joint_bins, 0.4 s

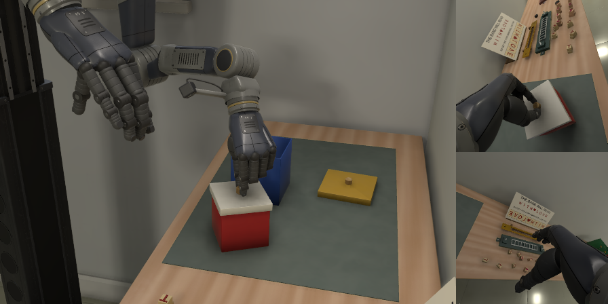R joints 59 57 -62 119 44 -98 34, 463 -241 357, 0 0 -100, 100 0 0, 96, tips 15 -12 123, 21 106 124, 4 106 125, -13 107 122, -28 104 102. L joints -3 8 -6 92 21 -68 -32, 467 70 113, -1 -2 -100, -76 65 -1, 5, tips 15 -30 125, 16 -55 126, 6 -45 65, -10 -42 58, -22 -41 52. Torso joints 750. Base. Camera 966 -708 625, -51 74 -43, 82 57 0

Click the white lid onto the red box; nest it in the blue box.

126 129 128 125 128 129 128 255 128 128 128 128 128 128 128 128 128 128 128 128 128 128 128 128 128 128 117 130 138 123 0 128 128 128 128 128 128 128 128 128 128 128 128 128 128 128 128 128 128 128
